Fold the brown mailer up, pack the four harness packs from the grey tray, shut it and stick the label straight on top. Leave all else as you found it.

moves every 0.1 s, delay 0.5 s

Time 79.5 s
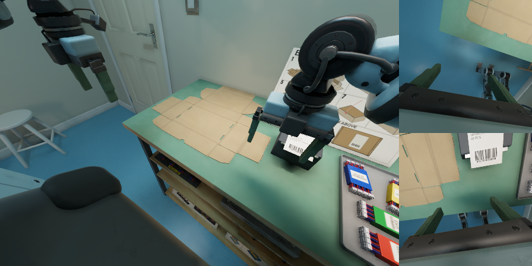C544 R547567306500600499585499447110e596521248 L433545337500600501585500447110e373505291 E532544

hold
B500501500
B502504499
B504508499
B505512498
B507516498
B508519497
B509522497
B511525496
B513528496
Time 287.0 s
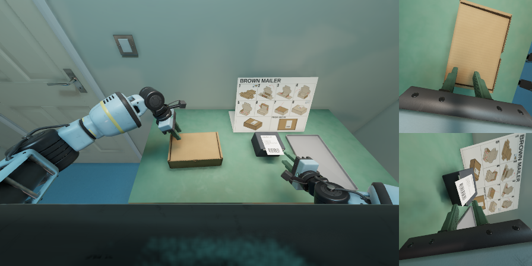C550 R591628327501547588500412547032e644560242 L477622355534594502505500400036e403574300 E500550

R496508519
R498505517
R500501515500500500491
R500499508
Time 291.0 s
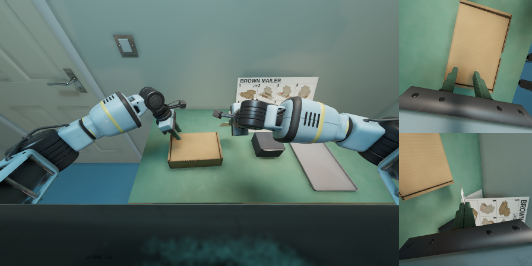C550 R529607355497575566496434575000e605563298 L477622355534594502505500400036e403574299 E500550

R471520481515500500500
R487521484516500500500
R495515489510499501500
hold
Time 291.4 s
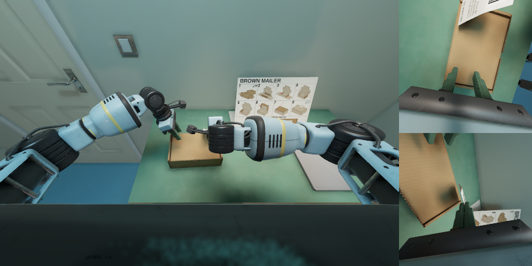C550 R510610349497565576496424565000e592569303 L477622355534594502505500400036e403574300 E500550

R500500500501500500500
hold
hold
R500507500 L511502500
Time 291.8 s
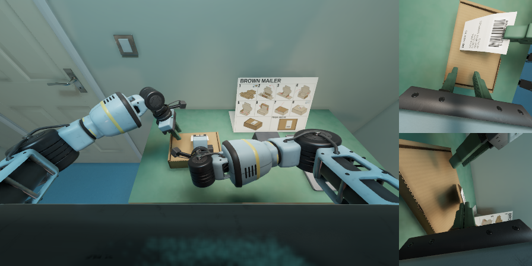C550 R500618341496548587497412548000e578578304 L477622355534594502505500400036e403574300 E500550

R500514499 L521504501
R500517497 L525505501
R500516496 L525504502
R500515495 L525503501
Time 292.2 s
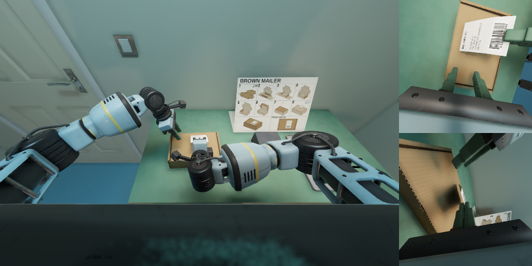C550 R499619341496547588497412547000e577580303 L477622355534594502505500400036e403574300 E500550

R500516495e497506497 L525504501
R500516496e497505498 L525504501
R500515497 L523504501
R501510498 L514503500
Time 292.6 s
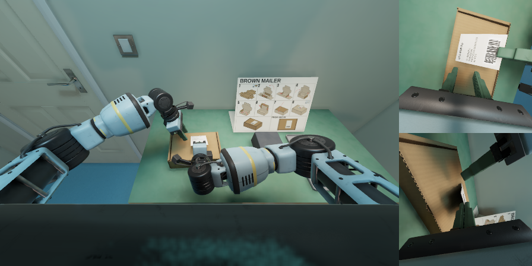C550 R499624340496547588497412547000e577582302 L485624355534594502505500400036e409575301 E500550

hold
hold
L500500500
hold
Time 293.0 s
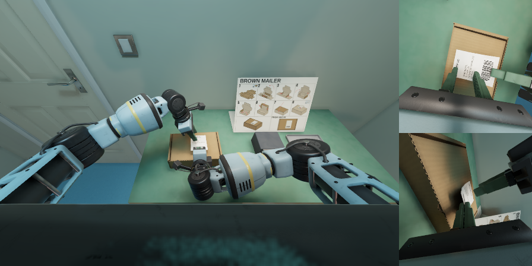C550 R499632338496547588497412547000e575586300 L497626356534594502505500400036e420576305 E500550

hold
R500499500
hold
hold
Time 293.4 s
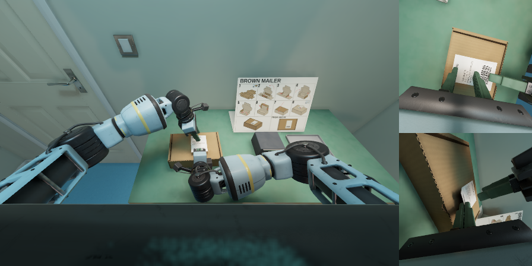C550 R499633338496547588497412547000e576586300 L498626356534594502505500400036e421577305 E500550

hold
L501508500
L501515500
L501519500
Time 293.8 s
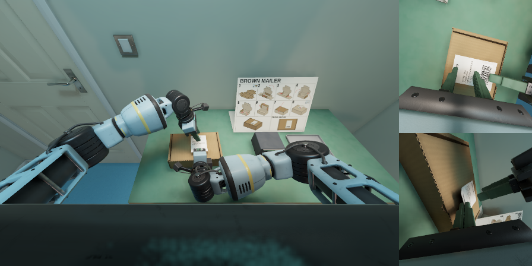C550 R499633338496547588497412547000e576586300 L499626356534594502505500400036e421577305 E500550

L500516500
L500511499
R500499500500501500500
hold
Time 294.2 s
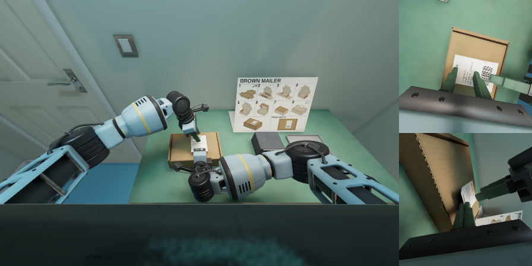C550 R499632338496547588497412547000e576586300 L499629356534594502505500400036e421577305 E500550

R500499500
R500499500500500500510
R500499499500500500508
R500499498501500500508
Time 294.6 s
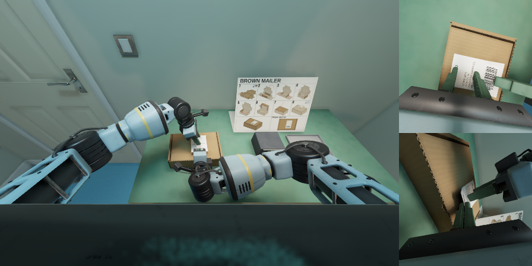C550 R499633338496547588497412547000e576586300 L499634356534594502505500400036e422580304 E500550

hold
R500500496
R502496488
R503491479
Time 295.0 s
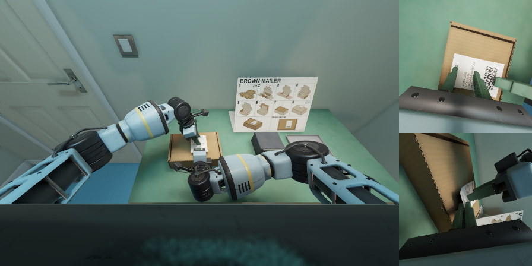C550 R499632338496547588498412547009e575586300 L499634356534594502505500400036e422580304 E500550

R504489476
R505489477499500500505 L500500500e499496501
R510491487497500500500 L500492500
R514492497495500500505 L500484499
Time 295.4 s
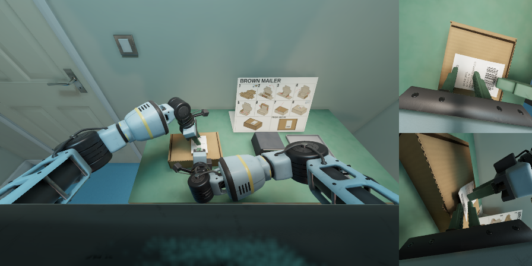C550 R500632335496547588498412547012e576587300 L499634356534594502505501400036e422580304 E500550

R517493502493500499500e518488503 L501487489
R517493503493500499504e519486503 L501496481
R516492503493500500500 L500505485
R516492502493500500505 L500508495
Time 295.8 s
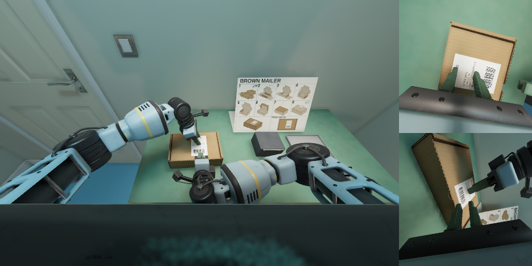C550 R502627326496548588498412548017e577588299 L499634356534594502505501400036e422580304 E500550

R518494502493500500500 L501511499
R516494502494500500500 L501508500
R510496502496500500500 L500497500
L500487498
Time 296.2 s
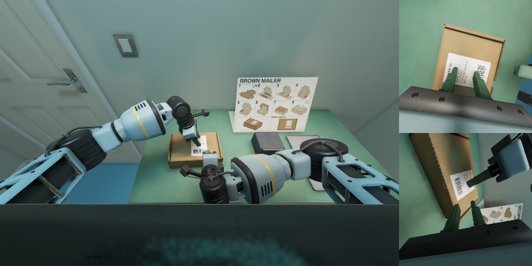C550 R509624327496556583497417556025e584583300 L499630350534594502505501400036e419578304 E500550

L500488490
R499500500 L501497481
L501505485
L500508495
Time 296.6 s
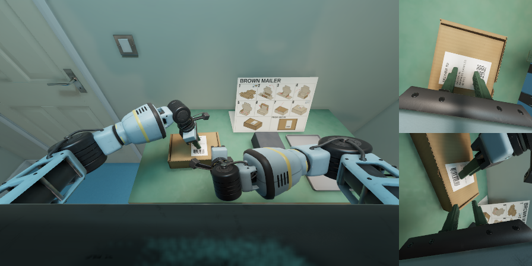C550 R516621328496564577497423564030e593579299 L499633350533594502505500400036e419580303 E500550

R500500500 L500510499
L500510500
L500506500
hold
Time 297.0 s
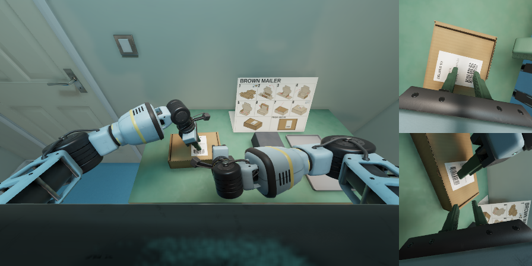C550 R516621328496564576497424564030e594578299 L500630344534594503506501400036e416580302 E500550

hold
R516498502497500499506 L494482500
R533496505494500499512 L485465499500500500507
R540495506493500500500e540479486 L472468497e471483497
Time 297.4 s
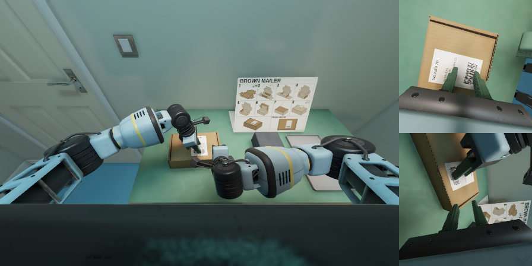C550 R516621328496564576497424564030e594578298 L499634344534594502505500400036e416582301 E500550

R539496505493501500506e539479484 L460482495500500500511
R538495505493500500500e537480481 L453486495
R537495505493500500506e535480478 L452487495499500500505
R539495505493500500500 L453487495
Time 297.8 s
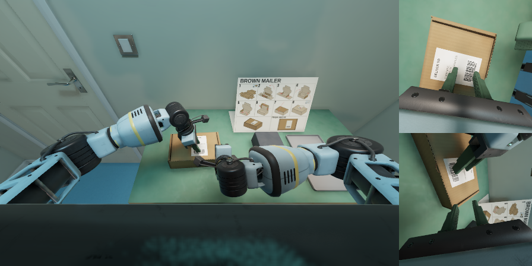C550 R523620329497568574496426568042e601576296 L496626344534594503505501400038e413579301 E500550

R539494506494500500506 L453486495500501500506
R539496505493500499500 L453488494
R535496505494500499500 L456488495
R522497503496500500500 L473493497
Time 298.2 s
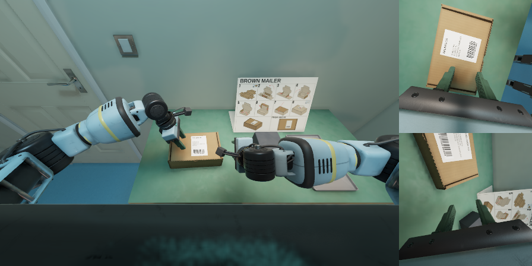C550 R538618331497574567496433574054e614568290 L480620342534594503506501400054e400575298 E500550

L491498499
hold
hold
hold
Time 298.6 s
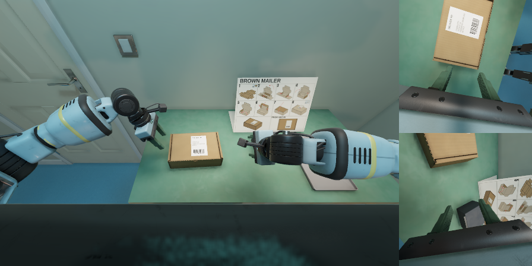C550 R555616333497581559496441580060e627561279 L459614340534594503505501400060e385571289 E500550

hold
hold
hold
hold
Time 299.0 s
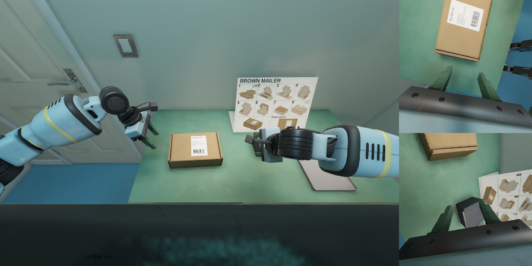C550 R558616334497582557496443582060e631558275 L455613339534594502505501400060e380569285 E500550

hold
hold
hold
hold
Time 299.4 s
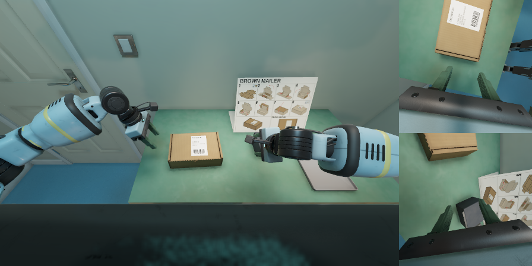C550 R558616334497582557496443582060e631558275 L455613339534594502505501400060e380569285 E500550

hold
hold
hold
hold
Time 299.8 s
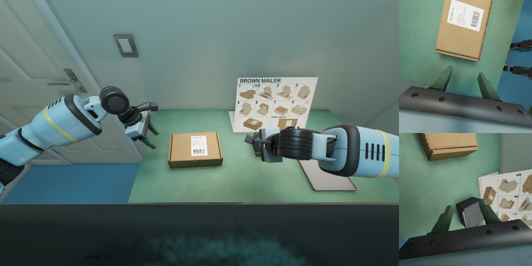C550 R558616334497582557496443582060e631558275 L455613339534594502505501400060e380569286 E500550

done
